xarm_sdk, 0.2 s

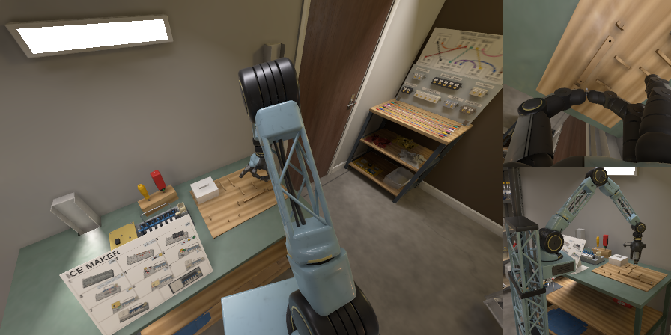R 724 -41 146, 0 0 -100, 64 76 0, 1, tips 0 -14 158, 30 106 171, 0 10 160, -30 105 171. Base. Camera 20 183 928, 71 -17 -69, -24 -97 0
arm.set_servo_cartesian([723.7, -40.5, 146.3, 179.9, 0.0, 139.9])
arm.set_gripper_position(6)
arm.move_thumb(0.0, -14.0, 158.3)
arm.move_index(30.3, 106.1, 170.9)
arm.move_middle(0.0, 10.4, 160.4)
arm.move_ring(-30.3, 105.1, 170.9)
base.move(0.0, 0.0, 0.0)

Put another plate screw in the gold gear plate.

arm.set_servo_cartesian([701.8, 26.6, 146.8, 180.0, -0.1, 139.9])
arm.set_gripper_position(0)
arm.move_thumb(0.0, -11.7, 156.7)
arm.move_index(30.3, 106.0, 171.0)
arm.move_middle(0.0, 5.6, 158.4)
arm.move_ring(-30.3, 105.8, 170.7)
